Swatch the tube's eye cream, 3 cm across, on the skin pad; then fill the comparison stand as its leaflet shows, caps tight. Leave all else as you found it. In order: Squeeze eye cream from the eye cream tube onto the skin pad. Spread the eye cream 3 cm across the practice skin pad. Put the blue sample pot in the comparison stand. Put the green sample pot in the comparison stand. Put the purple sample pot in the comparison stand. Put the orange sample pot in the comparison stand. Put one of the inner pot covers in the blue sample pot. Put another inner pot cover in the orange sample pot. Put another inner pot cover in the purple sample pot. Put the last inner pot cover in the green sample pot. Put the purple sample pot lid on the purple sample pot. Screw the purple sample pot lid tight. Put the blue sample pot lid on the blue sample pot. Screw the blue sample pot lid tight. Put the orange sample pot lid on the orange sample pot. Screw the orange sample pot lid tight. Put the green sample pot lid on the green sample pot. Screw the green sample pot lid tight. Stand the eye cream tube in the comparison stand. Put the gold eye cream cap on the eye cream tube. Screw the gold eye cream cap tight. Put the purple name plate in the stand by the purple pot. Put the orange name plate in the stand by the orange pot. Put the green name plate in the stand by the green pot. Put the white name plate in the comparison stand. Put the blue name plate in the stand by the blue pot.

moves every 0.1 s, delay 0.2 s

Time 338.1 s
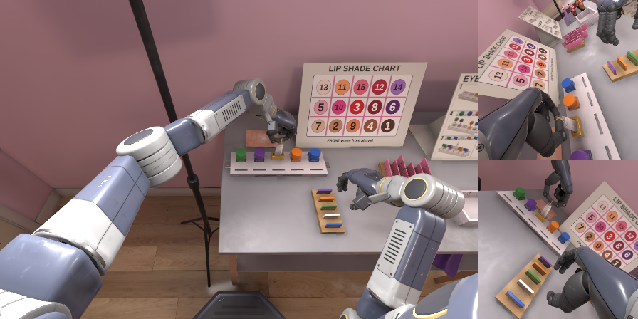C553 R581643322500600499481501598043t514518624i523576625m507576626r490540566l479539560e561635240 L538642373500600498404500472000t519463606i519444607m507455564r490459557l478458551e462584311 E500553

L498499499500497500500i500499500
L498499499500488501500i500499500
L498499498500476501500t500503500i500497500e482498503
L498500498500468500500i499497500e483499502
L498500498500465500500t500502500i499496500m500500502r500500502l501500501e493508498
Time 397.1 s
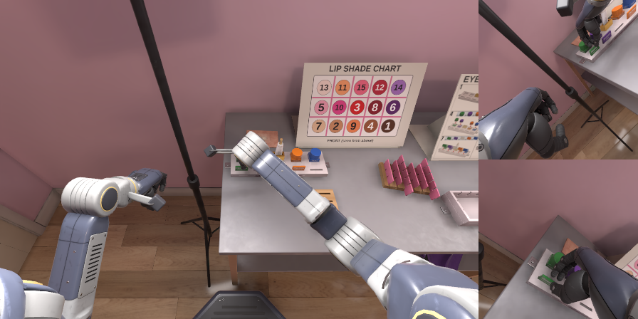C553 R509651357501600500501500600008t515536624i524558625m506559625r490541560l479539554e567622281 L447643321500600500480500402011t517471607i517435608m506457574r490460566l478461559e428630230 E500553

R541494473
R543497472500499500500r500500502l500500503
R544498471r500500501
R544500471
R544500471
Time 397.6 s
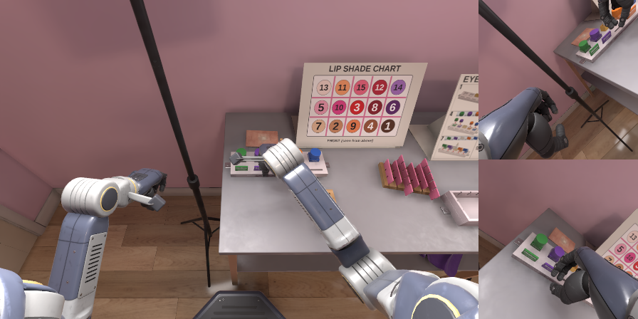C553 R528646344500600500500500600009t515535624i524559625m506559625r490540565l478540558e571631259 L447643321500600500480500402011t517471607i517435608m506457574r490460566l478461559e428630230 E500553

R544500471l501500501
R544500471
R544501471
R543501471
R542501472
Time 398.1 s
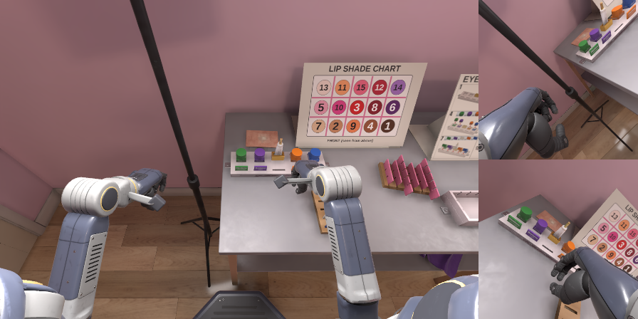C553 R553646329500600500500500600009t515535624i524559625m506559625r490540566l479539560e555635235 L447643321500600500480500402011t517471607i517435608m506457574r490460566l478461559e428630230 E500553

R538502475499499499500
R531504479
R521506485
R512507492500500500500
R505505496
